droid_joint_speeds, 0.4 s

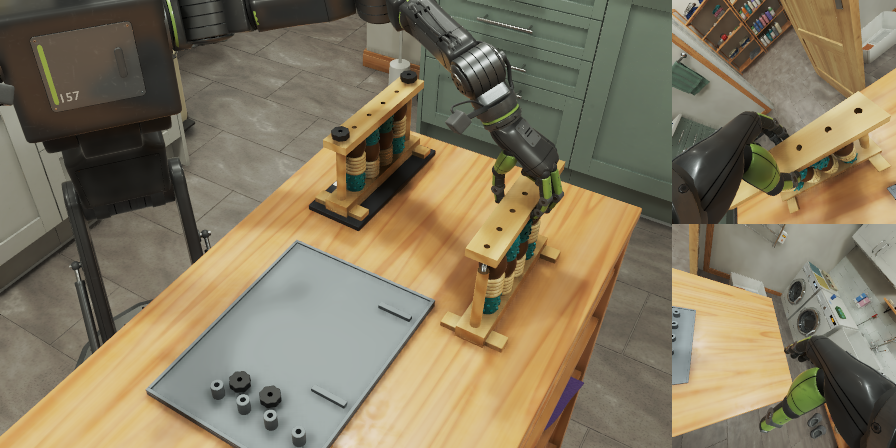R joints 91 33 -55 87 -121 100 -138, 580 -179 341, 0 0 -100, 100 0 0, 96, tips 15 -12 123, 21 106 124, 4 106 125, -13 107 122, -28 104 102. L joints 115 67 -120 66 79 -58 42, 560 588 194, 0 -1 -100, -80 -61 1, 44, tips 16 -15 124, 24 -75 125, 7 -75 125, -10 -42 56, -22 -41 51. Torso joints 454. Base. Camera 1302 27 938, -71 24 -66, 34 94 -2

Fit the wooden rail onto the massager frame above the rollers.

[0.00, 0.00, 0.00, 0.00, 0.00, 0.00, 0.00, 0.00, 0.000, 0.000, 0.000, 0.000, 0.000, 0.000, 0.000, 0.000, 0.000, 0.000, 0.000, 0.000, 0.000, 0.000, 0.000, -0.05, 0.00, 0.00, 0.00, -0.01, 0.04, 0.02, 0.69, 0.000, 0.000, 0.000, 0.000, 0.000, 0.000, 0.000, 0.000, 0.000, 0.000, 0.000, 0.000, 0.000, 0.000, 0.000, 0.000, 0.000, 0.000, 0.000]
